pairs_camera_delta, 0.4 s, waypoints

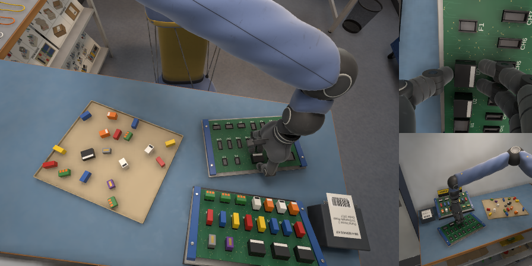R 192 77 660, -8 42 91, -11 -91 41, 33, tips 0 -29 177, 15 27 178, -15 27 178. Camera 657, 9 -43 -90

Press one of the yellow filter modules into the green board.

position x=+2 y=-9 z=-17 grip=-1 thumb thumb_x=+0 thumb_y=+1 thumb_z=-1 index index_x=+0 index_y=-1 index_z=+0 middle middle_x=+0 middle_y=-1 middle_z=+0
